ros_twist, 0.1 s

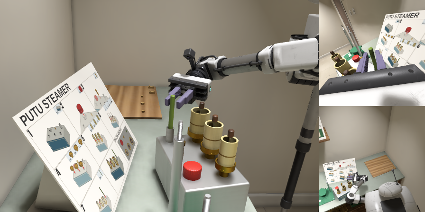R 645 343 214, 33 93 -18, 94 -34 0, 22. Camera 585 1030 473, 13 -92 -37, -99 -16 6

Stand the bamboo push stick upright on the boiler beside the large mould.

twist: {linear: {x: 0.001, y: -0.001, z: 0.000}, angular: {x: 0.00, y: 0.00, z: 0.00}}
gripper: {position: 0.022}
